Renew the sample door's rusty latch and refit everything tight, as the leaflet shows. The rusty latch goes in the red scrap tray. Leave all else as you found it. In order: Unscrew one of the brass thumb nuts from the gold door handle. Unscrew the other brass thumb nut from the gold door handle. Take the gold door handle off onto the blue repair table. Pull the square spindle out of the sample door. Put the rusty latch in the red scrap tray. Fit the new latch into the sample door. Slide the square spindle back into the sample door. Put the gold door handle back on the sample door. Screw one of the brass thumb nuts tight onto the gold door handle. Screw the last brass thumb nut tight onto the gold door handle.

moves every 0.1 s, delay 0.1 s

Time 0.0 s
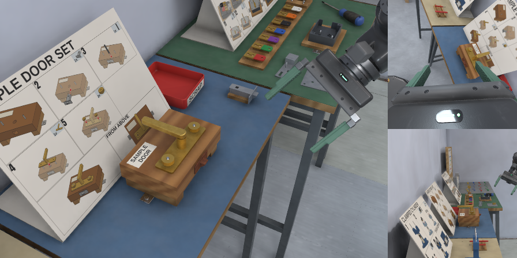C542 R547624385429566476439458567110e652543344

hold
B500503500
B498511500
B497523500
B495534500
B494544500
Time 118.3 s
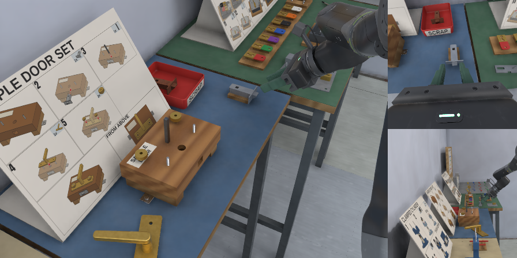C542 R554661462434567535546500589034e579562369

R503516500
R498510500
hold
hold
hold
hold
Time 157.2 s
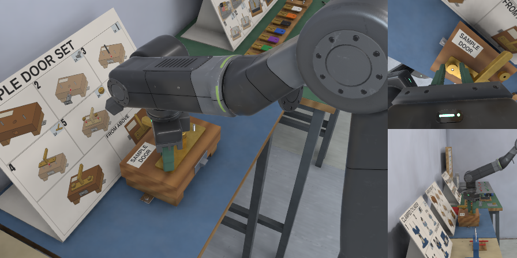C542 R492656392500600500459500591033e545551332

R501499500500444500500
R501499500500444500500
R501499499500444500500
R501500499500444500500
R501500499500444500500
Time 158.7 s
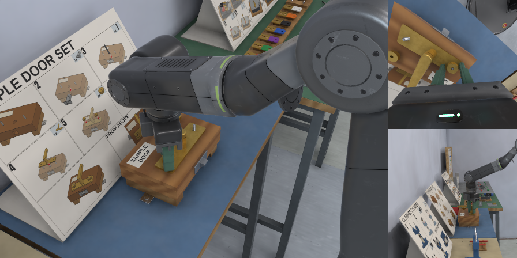C542 R492656392500600500540500408033e545551332

R501499500500444500500
R501500500500444500500
R501500500500444500500
R501499499500444500500
R501499499500444501500
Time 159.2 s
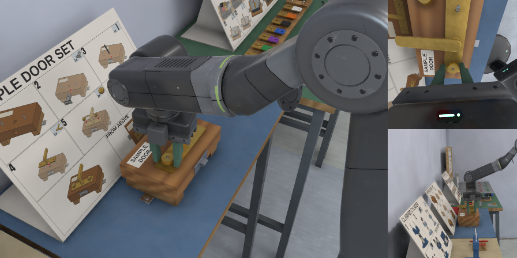C542 R492656392500600500599500489033e545551332

R501499499500444501500
R501499500500447500500
R501499500500466500500
hold
hold
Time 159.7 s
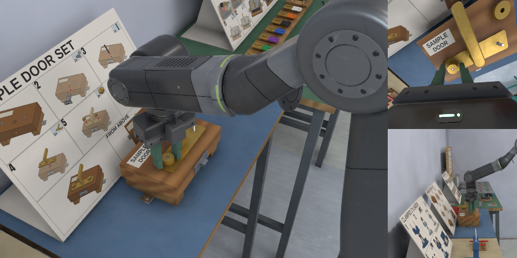C542 R492656392500600500576500565033e545551332

R501500499500500500467
hold
hold
hold
hold
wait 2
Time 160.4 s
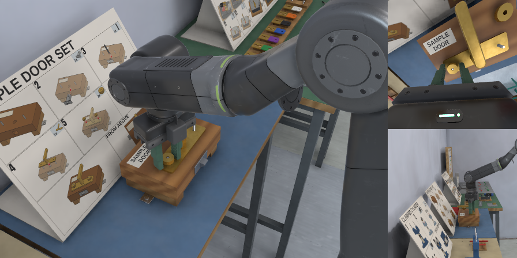C542 R492656392500600500576500565025e545551332

hold
hold
hold
R500499499500524500500
R500499499500547500500
R500499499500556500500
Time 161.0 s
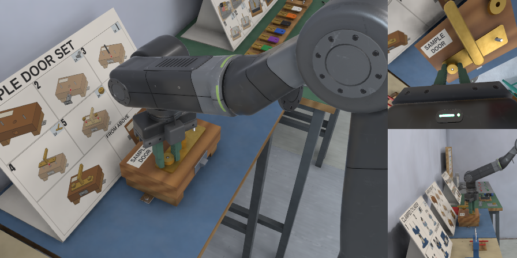C542 R492656392500600500593500537025e545551332

R500499499500556500500
R500499499500557500500
R500499499500557500500
R500499499500557500500
R500499499500557500500
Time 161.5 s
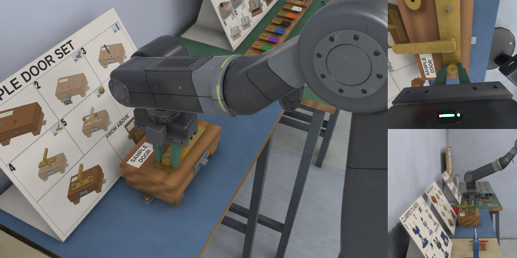C542 R492656392500600500579500438025e545551332

R500499499500557500500
R500499499500557500500
R500499499500556500500
R500499499500556500500
R500499500500557500500
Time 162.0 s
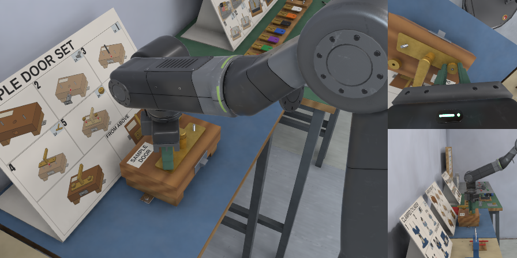C542 R492656392500600500476500403025e545551332

R500499500500557500500
R500498500500557501500
R500498500500557501500
R500498500500557500500
R500498500500557501500
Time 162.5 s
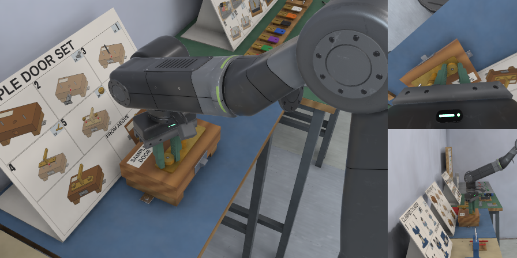C542 R492656392500600500407500462025e545551332

R500498500500556501500
R500498500500556500500
R500498500500557501500
R500498500500557501500
R500498500500556500500
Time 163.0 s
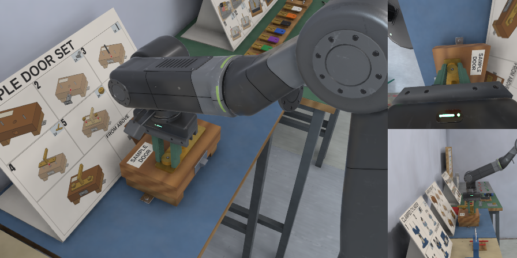C542 R492656392500600500421500561025e545551332

R500498500500556500500
R500498500500556500500
R500498500500556500500
R500498500500557500500
R500498500500553500510
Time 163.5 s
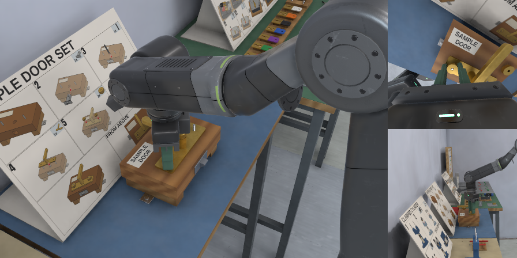C542 R492656392500600500513500599025e545551332

R500498500500533500508
R500498500500512500500
hold
R501499499500496500500
R502500499500477500500
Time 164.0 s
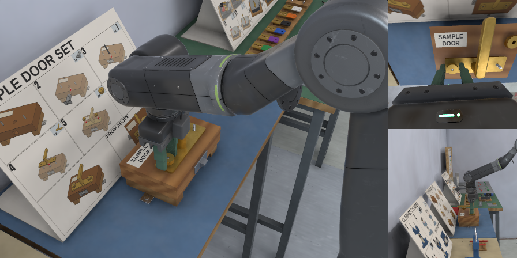C542 R492656392500600500540500592033e545551332

R502500499500456500500
R501499499500445501500
R501499499500444501500
R501499500500444500500
R501499500501444500500
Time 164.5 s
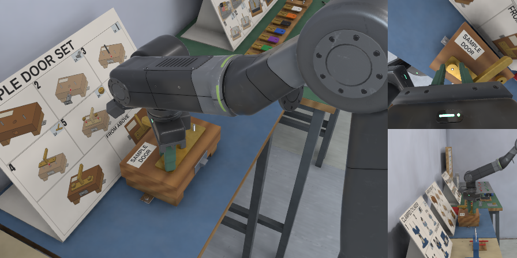C542 R492656392500600500450500587033e545551332

R501499499500443500500
R501499499500443500500
R500500500500444500500
R501500500500444500500
R501499500500444500500
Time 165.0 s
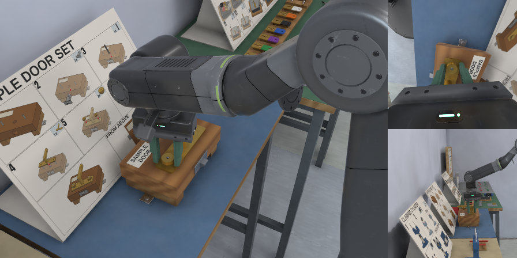C542 R492656392500600500400500500033e545551332

R501499499500444500500
R501499499500444500500
R501500499500444500500
R501499500500444500500
R501499500500443500500
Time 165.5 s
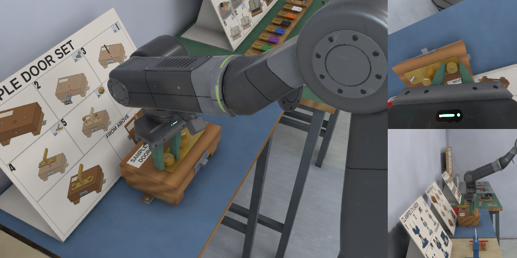C542 R492655392500600500459500409033e545551332

R501499500500443500500
R501500499500444500500
R501500499500444500500
R501499499500444501500
R501499500500444501500
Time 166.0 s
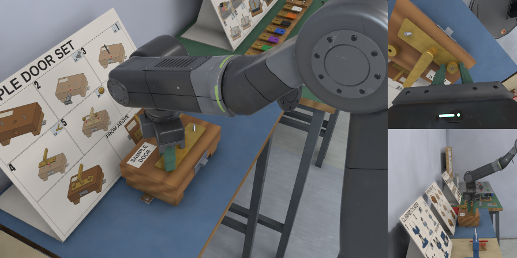C542 R492656392500600499558500419033e545551332

R501499500501444500500
R501499500501443500500
R501499499500443500500
R501499499500444500500
R501500500500444500500
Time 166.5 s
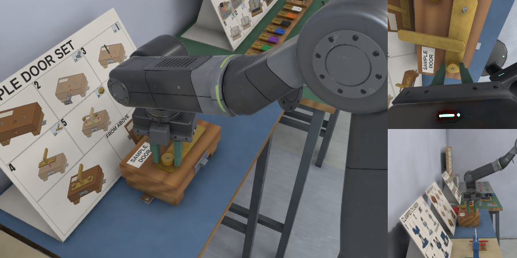C542 R492656392500600500600500499033e545551332

R501500500500444500500
R501499500500448501500
R501499499500467501500
R501499499500487500500
hold
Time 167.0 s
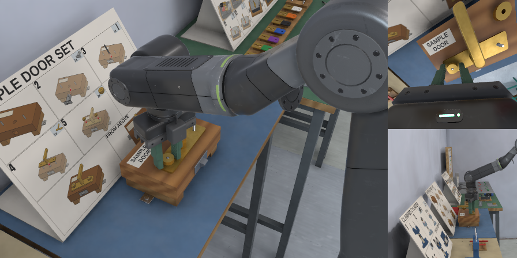C542 R492656392500600500576500565033e545551332

R501499500500500500467
hold
hold
hold
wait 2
R500500499500524500500
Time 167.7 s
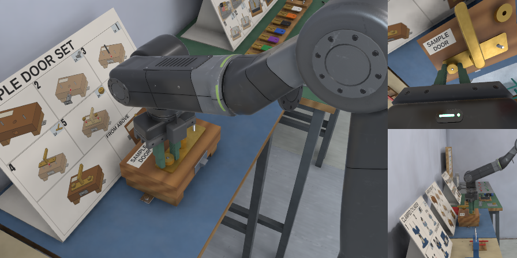C542 R492656392500600500576500565025e545551332

R500500499500547500500
R500500499500556500500
R500500499500556500500
R500500499500556500500
R500499499500557500500
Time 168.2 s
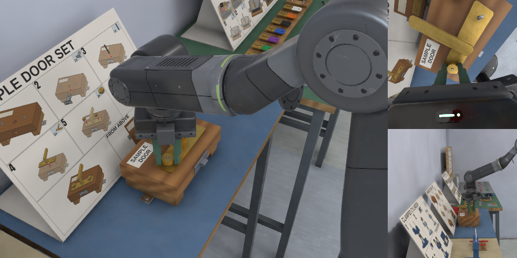C542 R492656392500600500599500486025e545551332

R500499499500557500500
R500499499500557500500
R500499499500557500500
R499499499500557500500
R499499499500556500500
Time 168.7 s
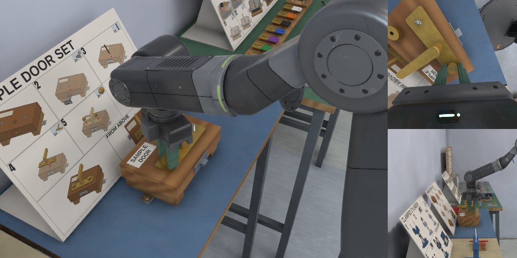C542 R492656392500600500537500407025e545551332

R499499499500556500500
R499499500500557501500
R499499500500557501500
R499499500500557501500
R499499500500557501500
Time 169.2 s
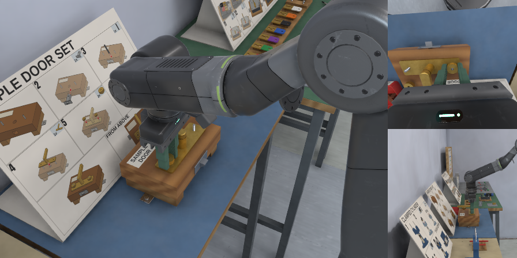C542 R492656392500600500439500421025e545551332

R499499500500557501500
R499499500500556501500
R500499500500556501500
R500499500500557501500
R500499500500557500500
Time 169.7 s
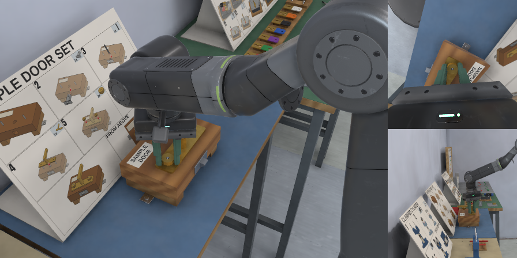C542 R492656392500600500401500513025e545551332

R500499500500556500500
R500499500500556500500
R500499500500557500500
R500499500500557500500
R501499500500556500500
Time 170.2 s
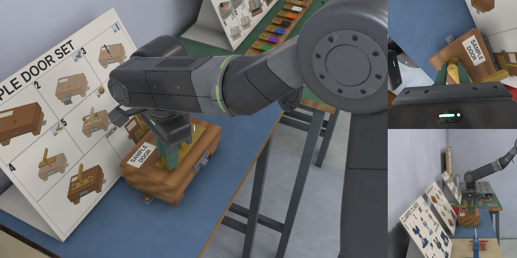C542 R492656392500600500472500596025e545551332

R501499500500556500500
R501499500500553500510
R501499499500533500508
R501499499500512500500
hold
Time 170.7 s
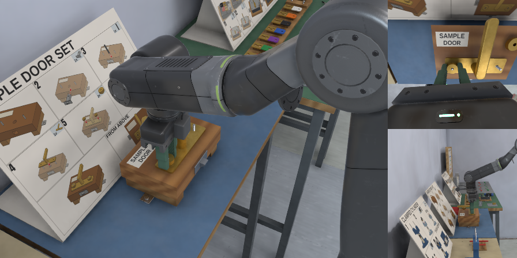C542 R492656392500600500541500591033e545551332

R501499500500496500500
R501499500500477500500
R501499499500456500500
R501499499500445500500
R501500499500444500500
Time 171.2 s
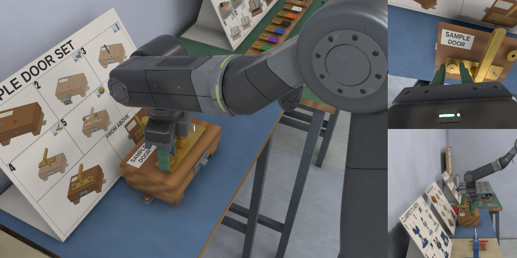C542 R492655392500600500499500600033e545551332

R501500500500444500500
R501499500500444500500
R501499500500444501500
R501499499500443501500
R501499499500443500500
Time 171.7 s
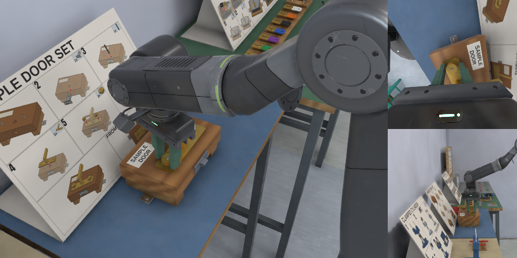C542 R492656392500600500409500540033e545551332

R500499500500444500500
R501500500500444500500
R501500499501444500500
R501499499501444500500
R501499500500444500500
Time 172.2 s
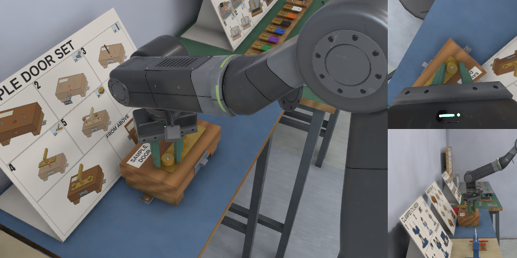C542 R492656392500600500413500450033e545551332

R501499500500444500500
R501500500500443500500
R501499499500443500500
R501499499500444500500
R501499499500444500500
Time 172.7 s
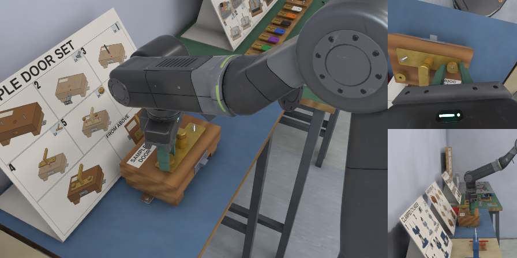C542 R492656392500600500500500400033e545551332

R501500500501444500500
R501500500501444500500
R501499499500444500500
R501499499500443500500
R501499500500443500500
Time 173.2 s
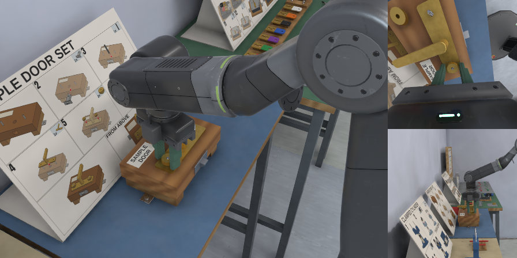C542 R492656392500600500586500449033e545551332

R501499500500444500500
R501499500500444500500
R501500499500444500500
R501500499500448501500
R501499500500467501500
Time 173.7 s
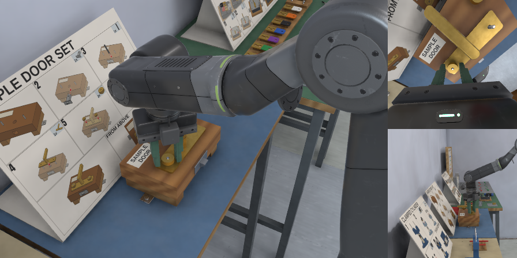C542 R492656392500600500587500549033e545551332

R501499500500488500500
R501499499500498500500
R501499499500500500467
R501499500
hold
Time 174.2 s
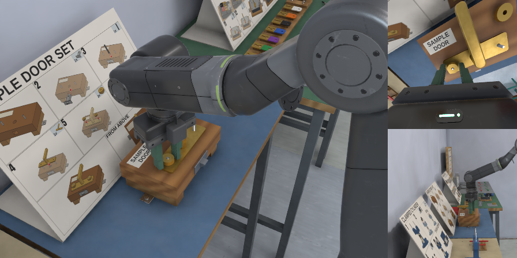C542 R492655392500600500576500565033e545551332

hold
hold
hold
hold
hold
hold
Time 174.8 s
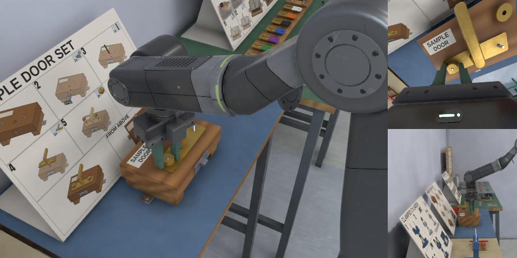C542 R492656392500600500576500565025e545551332

hold
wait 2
R501499499500523500500
R501499499500546500500
R500499499500556500500
R500499499500556500500
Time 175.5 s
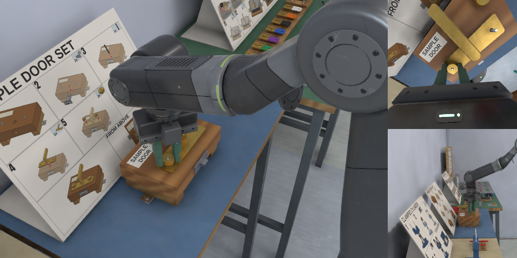C542 R492656392500600500599500516025e545551332

R500499499500556500500
R500499499500556500500
R500499499500556500500
R500499499500557500500
R499499499500557500500
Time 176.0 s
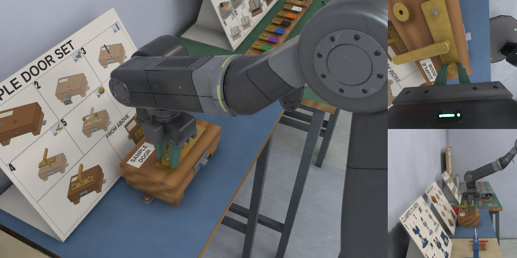C542 R492656392500600500564500423025e545551332

R499499499500556500500
R499499499500556500500
R499499499500556501500
R499499500500556501500
R499499500500557501500
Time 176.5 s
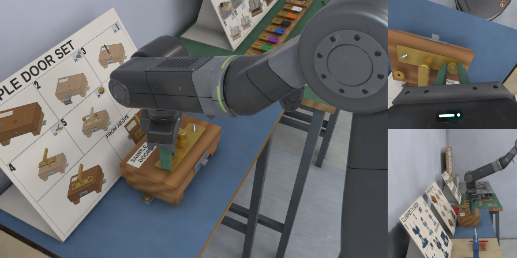C542 R492656392500600500466500406025e545551332

R499499500500557501500
R499499500500556501500
R499499500500556501500
R499499500500556501500
R499499500500556501500
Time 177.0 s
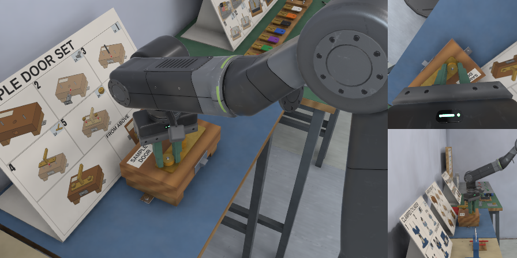C542 R492656392500600500402500482025e545551332

R500499500500557501500
R500499500500557501500
R500499500500556500500
R500499500500556500500
R500499500500556500500
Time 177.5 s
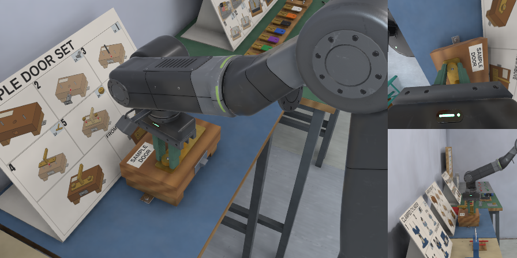C542 R492656392500600500435500576025e545551332

R501499500500556500500
R501499500500557500500
R501499500500557500500
R501499500500553500510
R501498499500533500508
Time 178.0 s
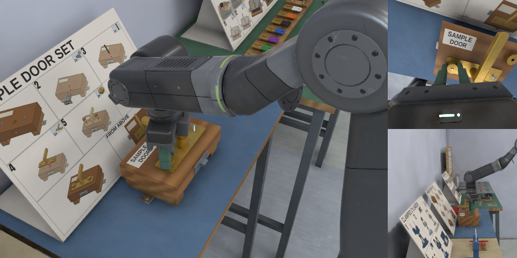C542 R492656392500600500532500595025e545551332

R501498499500512500500
hold
hold
hold
R501500500500496500500
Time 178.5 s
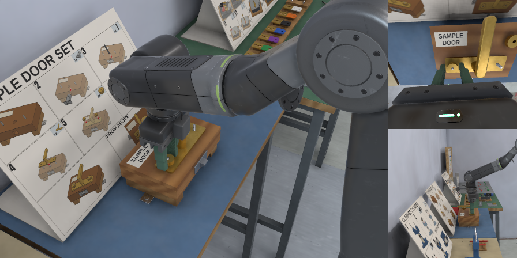C542 R492655392500600500542500591033e545551332

R501500500500477500500
R501500500500456500500
R501499499500446500500
R501499499500444500500
R501499499500444500500
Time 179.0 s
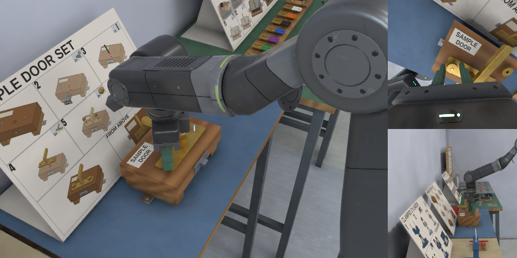C542 R492656392500600500469500595033e545551332

R501500500500444501500
R501500500500444501500
R501499500500444500500
R501499499500443500500
R501499499500443500500
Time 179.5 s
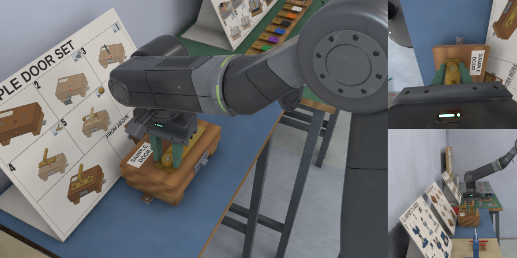C542 R492656392500600500402500521033e545551332

R501499499501444500500
R500499500501444500500
R501499500500444500500
R501500500500444500500
R501500499500444500500
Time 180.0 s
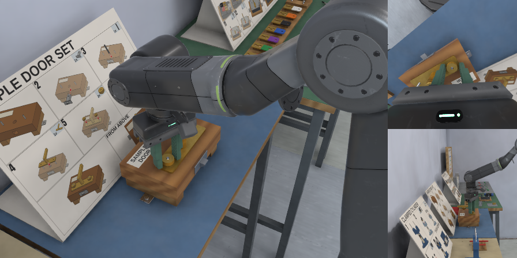C542 R492656392500600500433500426033e545551332

R501499499500444500500
R501499500500444500500
R501499500500444500500
R501500499500444500500
R501499499501444500500
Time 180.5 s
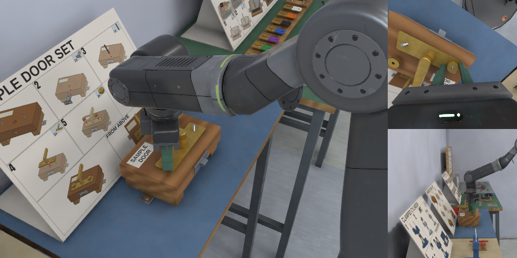C542 R492656392500600500529500404033e545551332

R501499500501444500500
R501499500500443500500
R501500500500443500500
R501500499500444500500
R501499499500444500500
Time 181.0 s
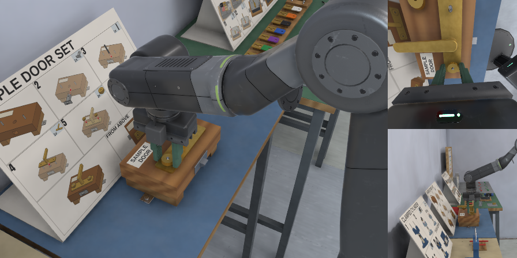C542 R492656392500600500597500478033e545551332

R501499499500444500500
R501499500500444501500
R501499500500448501500
R501499500500467500500
hold
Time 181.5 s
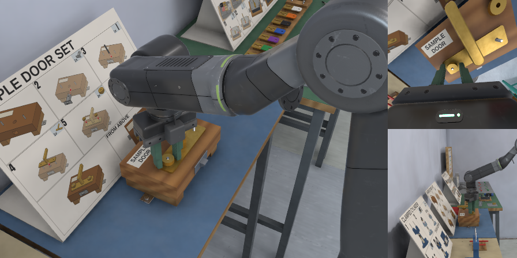C542 R492656392500600500577500564033e545551332

R501500499500498500500
R501500499500500500467
hold
hold
hold
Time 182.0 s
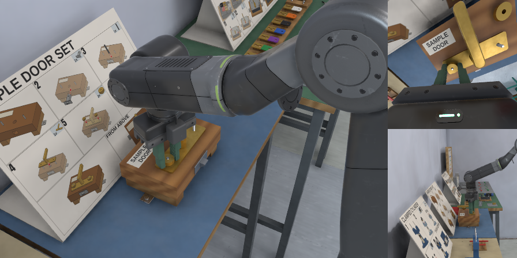C542 R492656392500600500577500564024e545551332

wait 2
R500499499500522501500
R500499499500545501500
R500499499500554500500
R500499499500555500500
R500499499500555500500
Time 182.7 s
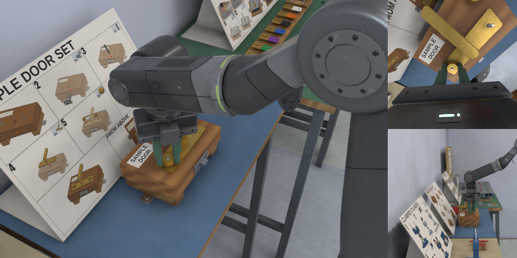C542 R492656392500600500600500508024e545551332

R500499499500555500500
R500499499500555500500
R500499499500555500500
R500499499500555500500
R500499499500555500500
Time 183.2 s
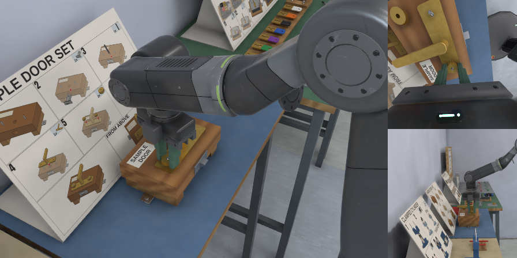C542 R492656392500600500552500414024e545551332

R500499499500555500500
R499499499500555500500
R499498500500555500500
R499498500500555501500
R499498500500556501500
